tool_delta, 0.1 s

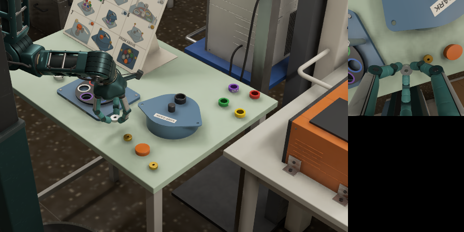R -161 1052 1354, 8 100 2, -9 3 -100, 22, tips 0 -18 152, 17 10 152, -18 10 152. Base. Camera 1979, 1 61 79, 100 -1 0

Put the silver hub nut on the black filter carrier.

R518482481506515492485t500515493i481489489m520488489 B500500500
